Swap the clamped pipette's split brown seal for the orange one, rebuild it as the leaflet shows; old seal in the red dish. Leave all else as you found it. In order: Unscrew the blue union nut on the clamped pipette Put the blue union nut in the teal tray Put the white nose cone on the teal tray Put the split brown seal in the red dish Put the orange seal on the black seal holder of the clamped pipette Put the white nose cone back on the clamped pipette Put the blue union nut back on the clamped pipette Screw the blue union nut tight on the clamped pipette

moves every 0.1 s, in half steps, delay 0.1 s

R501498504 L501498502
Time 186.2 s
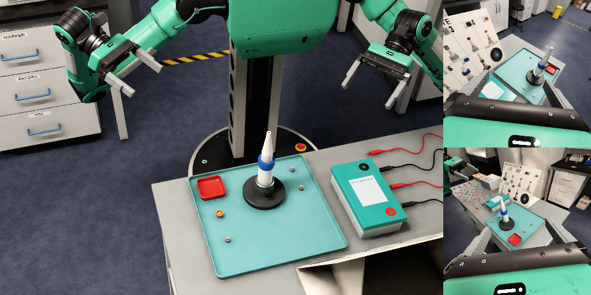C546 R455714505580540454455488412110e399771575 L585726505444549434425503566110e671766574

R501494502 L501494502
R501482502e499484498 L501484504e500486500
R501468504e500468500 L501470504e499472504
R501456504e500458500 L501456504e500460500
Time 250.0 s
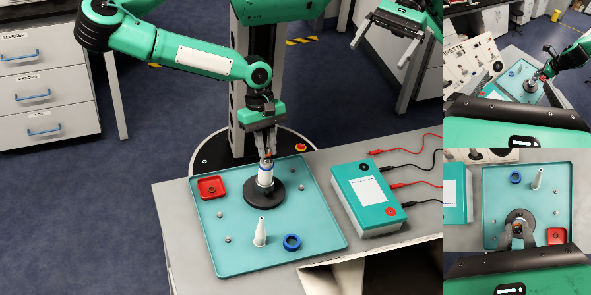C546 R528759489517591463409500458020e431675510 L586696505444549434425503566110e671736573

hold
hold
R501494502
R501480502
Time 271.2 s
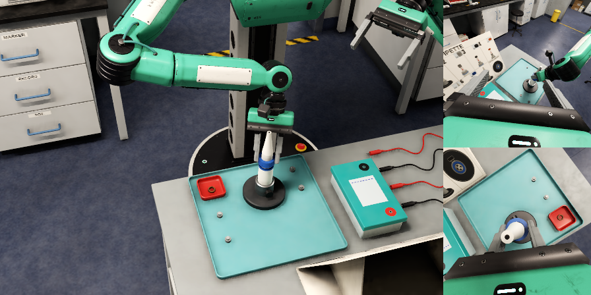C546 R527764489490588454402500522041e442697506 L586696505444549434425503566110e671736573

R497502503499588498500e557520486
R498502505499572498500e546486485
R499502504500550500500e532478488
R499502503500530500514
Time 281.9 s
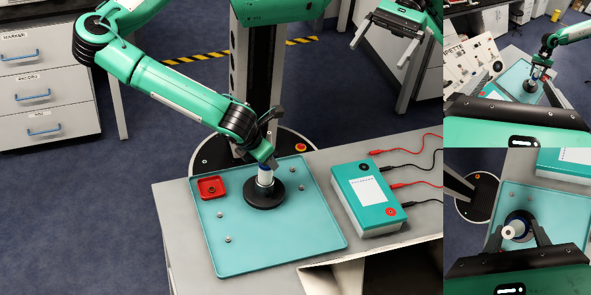C546 R528765491534588533570500429056e428688511 L585696505444549434425503566110e671736573

R498498505498398501500
R497496503498398501500
R496496501498404501500
R494500502498416501500e566492482
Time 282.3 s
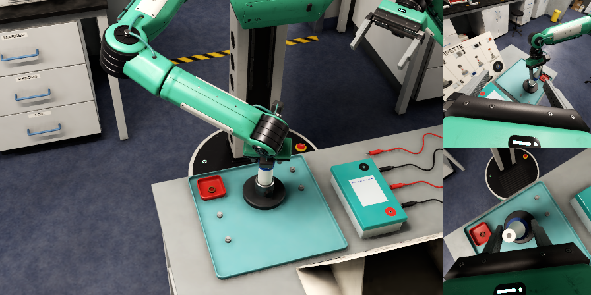C546 R527765491500588547600500500056e446689504 L586696505444549434425503566110e671737572

R496500501498434501500 Le498500507
R498498501498456501500
R496500501500476500478
R497496499500490500500
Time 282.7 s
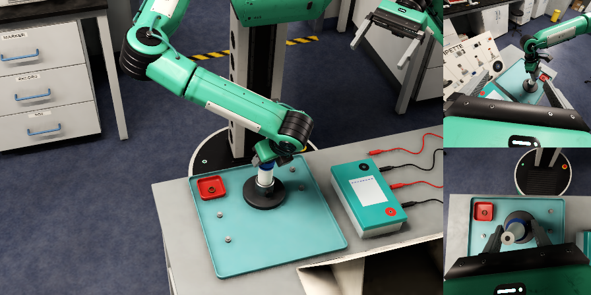C546 R527765491477588541587500549056e456688501 L586696505444549434425503566110e671737573

hold
hold
R499498503498504501500
R499498503498514501500
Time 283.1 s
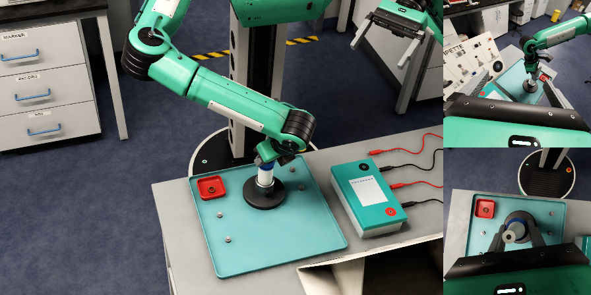C546 R527765491475588540585500553042e456688501 L586696505444549434425503566110e671736573

R501498502500532500500e490498502
R501498502500554500500
R501500502500574500500
R501500502501590502500
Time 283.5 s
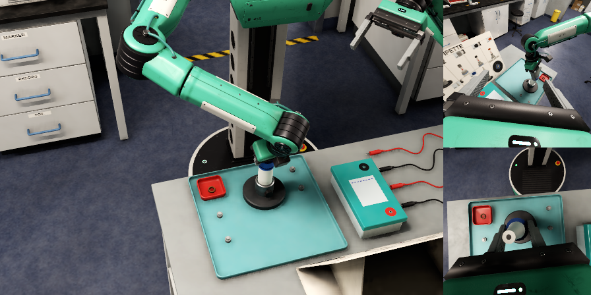C546 R527765491486588544595499531042e452687502 L586696505444549434425503566110e671737572

R503500501501600502500
R503500501500602500490e427496529
R502500499500602500500
R502500499501602502500
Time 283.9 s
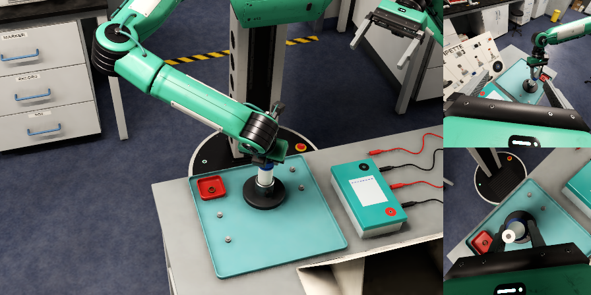C546 R528765491520588542591499459042e436688507 L585696505444549434425503566110e671737572

R501500497501602502500
R499500498500598500500
R499500498500592500500
R497500499503582501500e481472513
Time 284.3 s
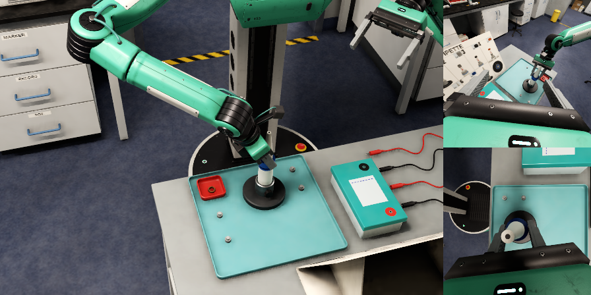C546 R529765490545588512528499404041e421684516 L586696505444549434425503566110e671737572

R497500499502574499500
R496502499500572500500e493496505
R496502499501572502500
R494502500503572501500
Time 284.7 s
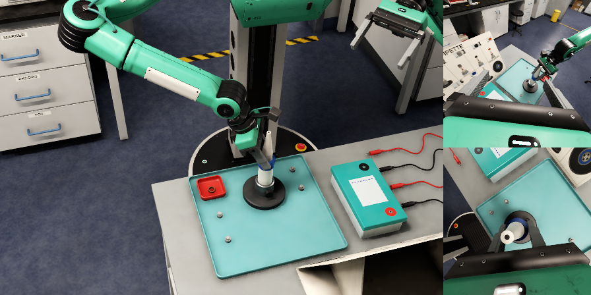C546 R529765490546588489478499402041e419681518 L586696505444549434425503566110e671737573

R494502500502574499500
R494502500501584502500
R494504500503592501500e545534471
R494504500502598499500
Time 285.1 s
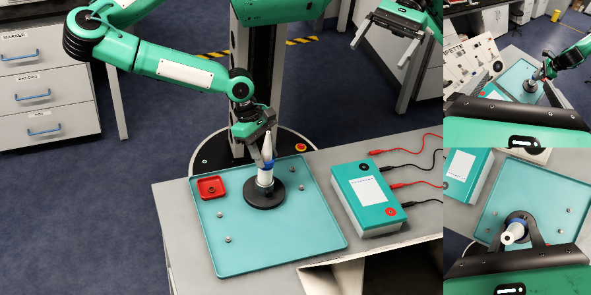C546 R528765489532588465427499432041e422687515 L586696505444549434425503566110e671736573

R494502500500602500500e575530460
R494502502501602502500
R494502502500604500500
R493502505500604500500e578534474
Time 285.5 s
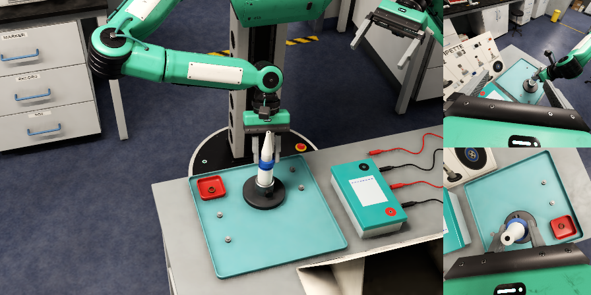C546 R528765489499588453400500501041e437694507 L586696505444549434425503566110e671736572

R493502505500598500500
R496502506500586500500
R496502506500572500500e542516491
R498502505499548498500e525496493
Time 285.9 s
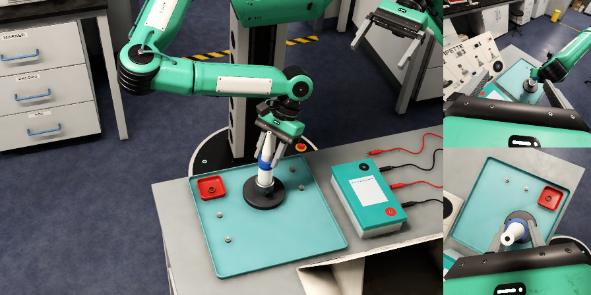C546 R527765489468588466427500569041e452701503 L586696505444549434425503566110e671736572

R497502503498528501514e515490495
R499502503498512501500
R499500503
R499498503499500498500
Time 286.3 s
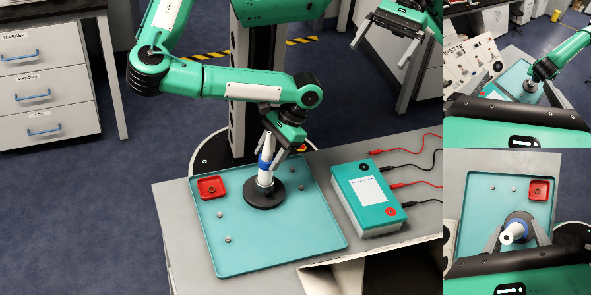C546 R526766489460588475447500585055e456700502 L586696505444549434425503566110e671736573

hold
hold
R498498501500490500500
R500498500500476500500
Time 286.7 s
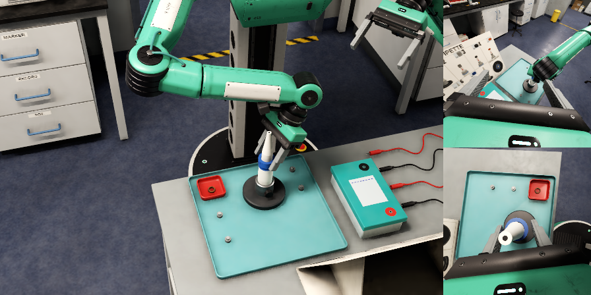C546 R526766489460588474446500584055e456700502 L586696505444549434425503566110e671736573

R500498500500454500500
R500498500500434500500e470474505
R500498500500416500500
R502498499500404500500
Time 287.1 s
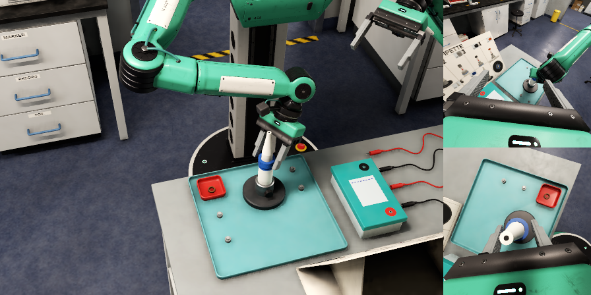C546 R527765489470588463422500562055e452696502 L586696505444549434425503566110e671736573

R503498501499398498500e426468525
R503500501499398498500
R503500501500398500500e419472536
R503498503500398500500
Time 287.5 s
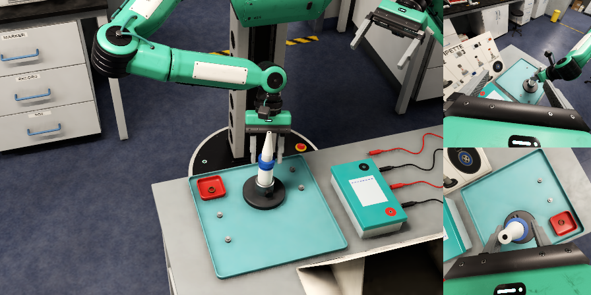C546 R528766489504588453400500491055e436690508 L586696505444549434425503566110e671736573

R503496503502400499500e438466535 Le497502499
R504498505502404499500e460448525
R503498503499414498500e484448514
R501498504500428500500
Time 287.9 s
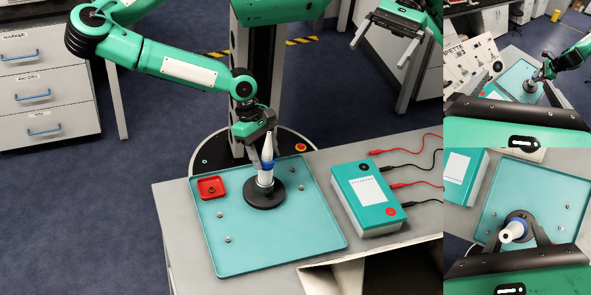C546 R528766489535588469435499424055e423681515 L585696505444549434425503566110e671737573

R501496502500432500500
R501496502500434500500
R501498504500436500500e497528499
R500500506500436500500e490568502
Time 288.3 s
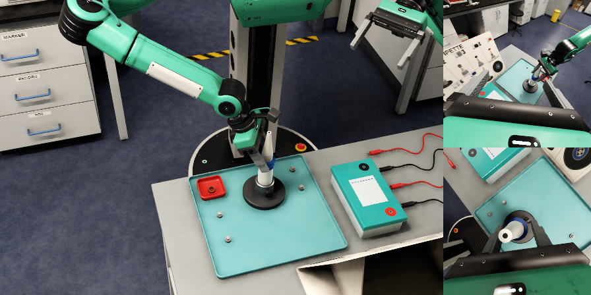C546 R528766490546588492484499401055e422675516 L586696505444549434425503566110e671737573

R496500506502426499500e496588501
R496500506500412500500
R498498507500402500500
R502496506500398500500
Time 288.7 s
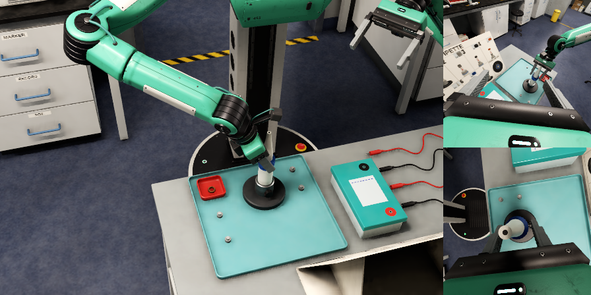C546 R528766490541588522549500413055e425690514 L585696505444549434425503566110e671737572

R500498506500398500500
R498498505500398500500
R495500504498396501500e586498462
R495498504498398501500
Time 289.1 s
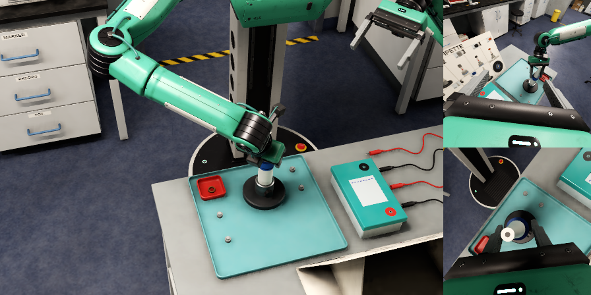C546 R528766491517588544593500464055e437693507 L586696505444549434425503566110e671737572

R496498501500404500500e578486474
R496498501500416500500
R496498501498436501500e550484486
R496500501498458501500 Le500500500
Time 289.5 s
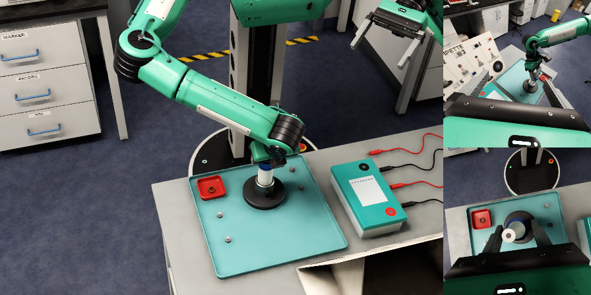C546 R527766491484588545594500535055e452690502 L586696505444549434425503566110e671737572

R497498499498476501478
hold
hold
hold
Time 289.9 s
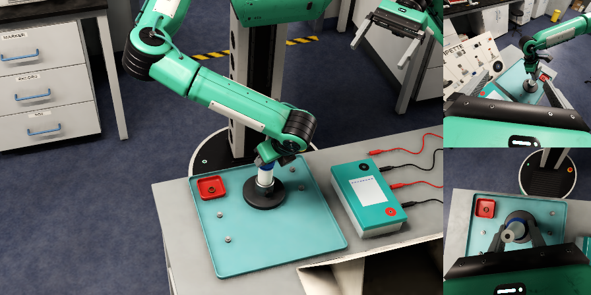C546 R527765491475588539584500554042e457688501 L586696505444549434425503566110e671736573

R499500503500506500500
R499500503500518500500
R499500504500536500500
R499500504500558500500
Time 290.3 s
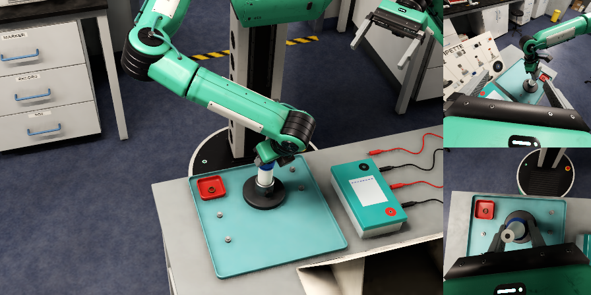C546 R527765491479588542589500545042e454688501 L586696505444549434425503566110e671736573

R501500504500580500500
R501500504500596500500
R503502503500604500500e427508527
R503502501500608500500
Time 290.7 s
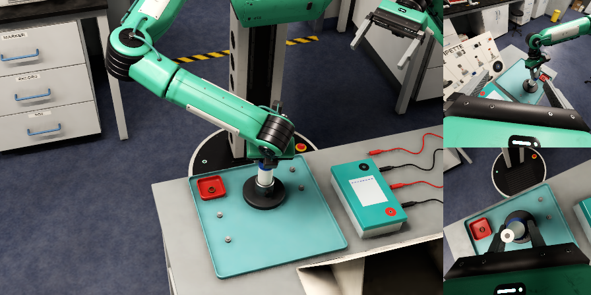C546 R527766491503588547600500493042e444690504 L586696505444549434425503566110e671736573

R503502501500606500500
R502502499500606500500e432486535
R500502500500602500500
R499502498500594500500e456476527
